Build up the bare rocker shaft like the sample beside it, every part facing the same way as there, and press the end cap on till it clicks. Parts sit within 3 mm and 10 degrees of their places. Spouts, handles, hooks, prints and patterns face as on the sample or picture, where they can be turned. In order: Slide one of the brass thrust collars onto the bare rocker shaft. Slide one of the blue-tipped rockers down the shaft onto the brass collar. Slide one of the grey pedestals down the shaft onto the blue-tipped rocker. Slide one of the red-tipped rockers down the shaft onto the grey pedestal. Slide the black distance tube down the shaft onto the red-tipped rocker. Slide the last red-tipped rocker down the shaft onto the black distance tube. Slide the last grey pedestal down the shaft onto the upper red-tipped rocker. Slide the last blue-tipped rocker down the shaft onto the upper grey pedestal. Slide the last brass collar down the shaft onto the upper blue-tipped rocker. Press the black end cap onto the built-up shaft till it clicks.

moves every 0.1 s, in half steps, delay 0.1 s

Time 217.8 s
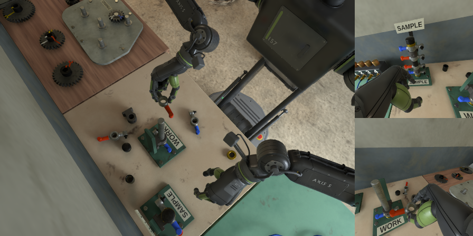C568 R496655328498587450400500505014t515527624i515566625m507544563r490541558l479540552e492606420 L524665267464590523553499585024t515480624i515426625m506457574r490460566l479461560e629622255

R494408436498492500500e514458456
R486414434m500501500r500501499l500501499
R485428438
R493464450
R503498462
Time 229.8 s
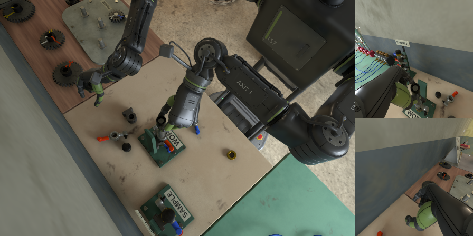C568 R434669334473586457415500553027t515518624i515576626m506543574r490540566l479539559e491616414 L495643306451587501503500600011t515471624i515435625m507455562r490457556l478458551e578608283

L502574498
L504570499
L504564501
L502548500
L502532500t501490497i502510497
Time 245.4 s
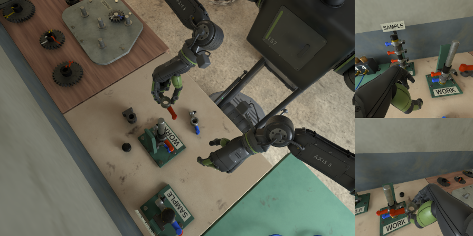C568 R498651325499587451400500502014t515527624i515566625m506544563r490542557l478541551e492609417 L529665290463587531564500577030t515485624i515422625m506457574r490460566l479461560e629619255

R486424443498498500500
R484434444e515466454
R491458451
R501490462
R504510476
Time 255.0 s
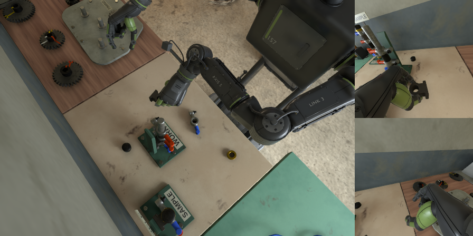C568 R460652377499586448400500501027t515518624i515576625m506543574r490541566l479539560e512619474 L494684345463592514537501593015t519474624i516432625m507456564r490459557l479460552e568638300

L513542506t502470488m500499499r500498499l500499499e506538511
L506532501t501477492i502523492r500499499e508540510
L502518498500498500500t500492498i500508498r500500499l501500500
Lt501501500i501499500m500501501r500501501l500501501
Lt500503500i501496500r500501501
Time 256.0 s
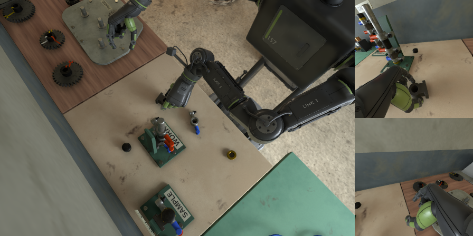C568 R460652377499586448400500501027t515518624i515576625m506543574r490541566l479539560e512619474 L498694347463592512533501595028t518483624i516423625m507457568r490459559l479460554e569646303

L505472497502502500500l500500502
L505452497502506500500t499501500i500499500r500501503l500500502
L503460496502518502500m500499501r500500502
L503482496503530507500l500500502
L503492494503534507500r500500501
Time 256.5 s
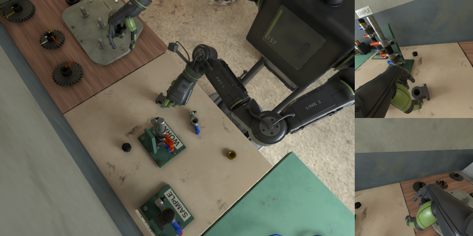C568 R460652377499586448400500501027t515518624i515576625m506543574r490541566l479539560e512619474 L498687346463592515539500592030t515485624i515422625m506457573r490460565l478461558e570643299

L503494496503536507500e522490457
L502494498505536507500
L502494498505536505500
L503494496505534505500
L503494496505530505500
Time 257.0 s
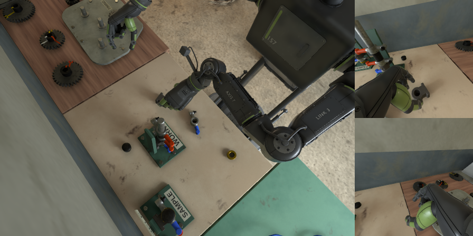C568 R460652377499586448400500501027t515518624i515576625m506543574r490541566l479539560e512619474 L498686346466589530566500575031t515485624i515422625m506456574r490460566l478461560e577642287

L502496498506524503500
L502496498504518503500
L502496498
hold
hold
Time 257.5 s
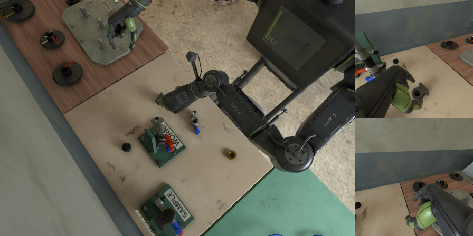C568 R460652377499586448400500501027t515518624i515576625m506543574r490541566l479539560e512619474 L498685346470587540580500561031t515485624i515422625m506456574r490460566l478461560e582642282

hold
L499510504500496500500e495502507
L499522508500492500500e491510515
L499526506e493516515
L502526502500496500500e498516510
L502522500
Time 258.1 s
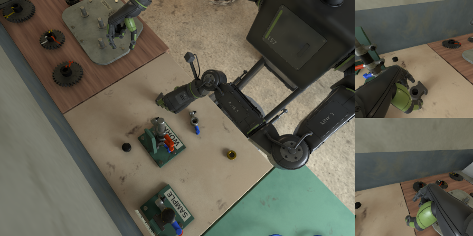C568 R460652377499586448400500501027t515518624i515576625m506543574r490541566l479539560e512619474 L497689347469587539577500563031t515485624i515422625m506456574r490460566l478461560e581644284

L502520500t500495500i500505500
L502512498
L502504498t500495500
Lt500496500i500504500
Lt500496500i500504500
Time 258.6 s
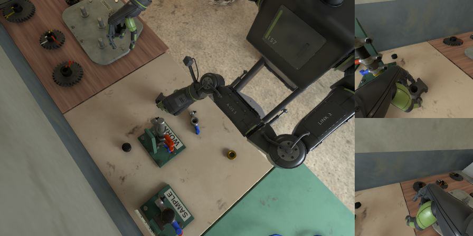C568 R460652377499586448400500501027t515518624i515576625m506543574r490541566l479539560e512619474 L497693347468587538577500564024t515481624i515426625m506456574r490460566l478461560e581646285

Lt500496500i500504500
Lt500496500i500504500
Lt500501500i500504500
Li500501500
Lt501488498i501510498m500500499r500499499l501500499
Lt502478494i503519494m500500497r500500497l501500497
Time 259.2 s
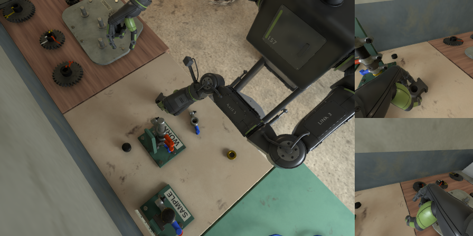C568 R460652377499586448400500501027t515518624i515576625m506543574r490541566l479539560e512619474 L497694347468587538577500564020t515478624i515431625m506456574r490460566l478461560e581646285

L504494501t501484497i501513497
L504476499500498500500t501485496i501515496m500500497r500500497
L503452496502496502500m500500497r500500497l501500498
L502436488502486502500t502482495i503519494m500500497l501499498e488470500
L504428480500474500500t503478494i504522493m500500497r500500497l501499498e483464503
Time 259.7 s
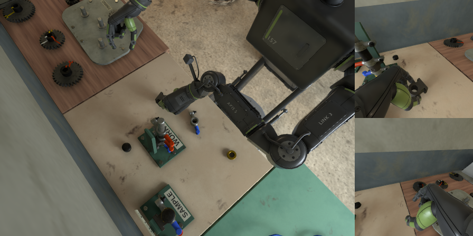C568 R460652377499586448400500501027t515518624i515576625m506543574r490541566l479539560e512619474 L497689347468587538576500565016t514475624i515432625m506456570r490460562l479461556e581645284

L504426476500468500500t503475492i504525491m500500497r500500497l500500498e480466510
L502428476500464500500t503472491i504528490m500500497l500500498e479470514
L503430474500462500500t504469489i505530488m500500497r500499498l500500498e479468514
L501430472500462502500m500500497l500499498e479466516
L501428472500464502500t504468488m500499498r499499498
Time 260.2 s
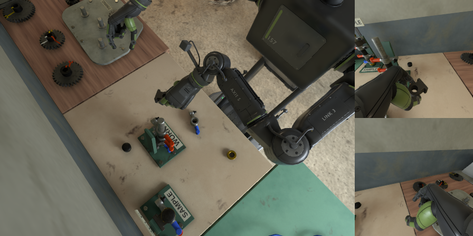C568 R460652377499586448400500501027t515518624i515576625m506543574r490541566l479539560e512619474 L497671340458587527553499585015t514475624i515433625m506456565r491460558l479460553e576636286

L504430470500464500500r499499499
L504432468500464500500e480458521
L502434466500462500500r500498499l500499499e483438517
Re500500500 L501436464500462500500e487422516
L501438460500464500500e491420515
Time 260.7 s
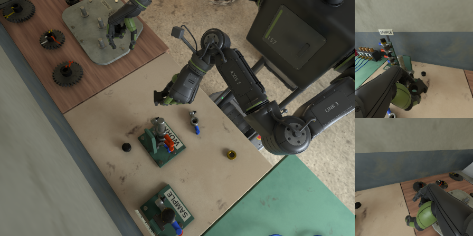C568 R460652377499586448400500501027t515518624i515576625m506543574r490541566l479539560e512619474 L496654331451587511522499598015t514474624i515433625m506455563r490458557l479459551e571625290

L502440458498464502500e497420516
L501440453500462502500e498420520
L501442453500462500500e502426523
L501440453500464500500e503428527
L500448455500466500500e503438529
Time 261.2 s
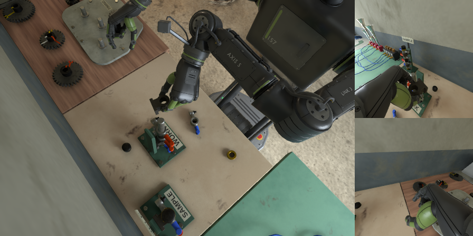C568 R460652377499586448400500501027t515518624i515576625m506543574r490541566l479539560e512619474 L495639318451587494487500599015t514474624i515433625m506455563r490457556l478458551e571603294

L501456453500468502500e503448527
L501484460500480502500e502476513
L502508466500490500500e503502496
L504512478e499508496
hold
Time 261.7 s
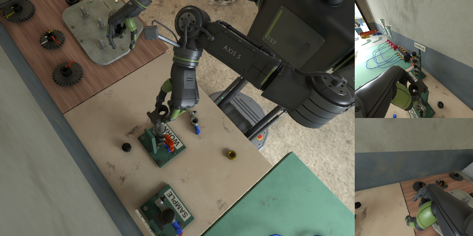C568 R460653377499586448400500501027t515518624i515576625m506543574r490541566l479539560e512619474 L495632307453587483465500594015t514474624i515432625m506455563r490457556l478458551e572594298

L504496501
hold
hold
hold
L502502498497500508500
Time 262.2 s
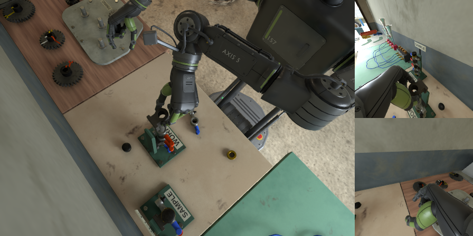C568 R460652377499586448400500501027t515518624i515576625m506543574r490541566l479539560e512619474 L495633306454587483465500593015t514474624i515432625m506455563r490457556l478458551e572594297

L502506498495500513500
L504508499495500515500
L504506499495500513500
L502508500497500508500
L502514500
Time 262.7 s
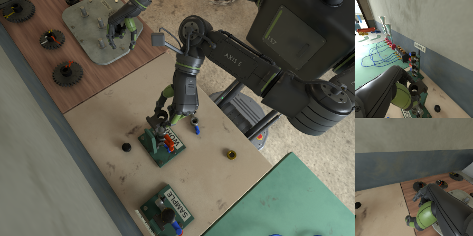C568 R460652377499586448400500501027t515518624i515576625m506543574r490541566l479539560e512619474 L494635306446582480465500594015t514474624i515432625m506455563r490457556l478458551e573596295

L504528501
L504540501
L502554500e489544496
L502562500e489556494
L504554501e491556494
